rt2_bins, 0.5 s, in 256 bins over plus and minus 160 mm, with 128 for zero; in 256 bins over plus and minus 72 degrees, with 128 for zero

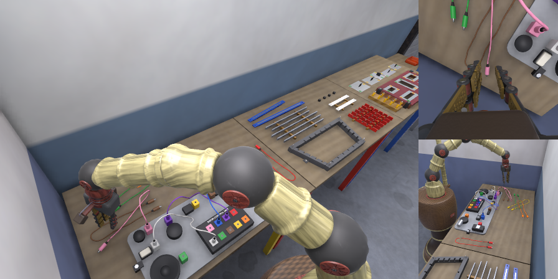R 506 543 952, 6 11 -99, -70 -70 -12, 28. Base. Camera 31 411 1755, 64 -31 -70, -38 -92 6

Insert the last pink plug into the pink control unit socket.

0 129 135 90 129 130 121 202 128 128 128
